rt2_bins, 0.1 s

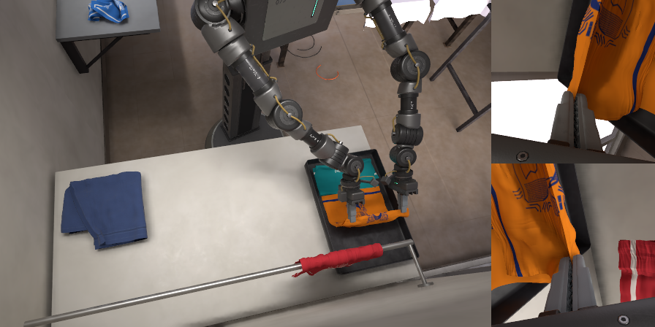R 747 -12 947, 77 -21 -60, 58 -16 80, 2. L 802 186 948, 77 -22 -60, -58 16 -80, 2. Base. Camera 790 -565 2089, -33 24 -91, 45 89 7

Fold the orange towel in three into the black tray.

0 130 127 129 128 128 128 254 130 127 129 128 128 128 255 128 128 128
